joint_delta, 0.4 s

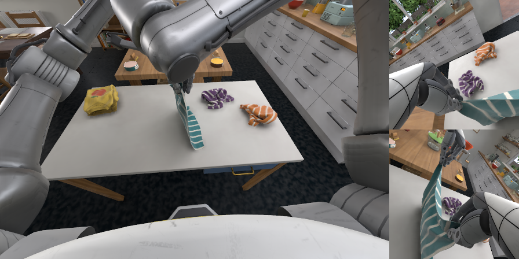R joints 117 40 -82 132 89 -98 138, 486 11 1156, 0 -1 -100, 91 -40 0, 0, tips 18 49 132, 26 61 135, 6 58 134, -11 54 131. L joints 82 36 -41 77 90 -82 -14, 742 48 1169, 0 0 -100, -34 94 0, 0, tips 17 -44 135, 26 -56 136, 6 -53 136, -12 -51 131. Torso joints 721. Base. Camera 131 -6 1411, 60 -5 -80, -9 -100 0

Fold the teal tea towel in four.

R495435490469486501534500t501511495i498490496m500497499r500500500 L459538513538507499485500t503479491i496514494m500507496r500499500 B500500500
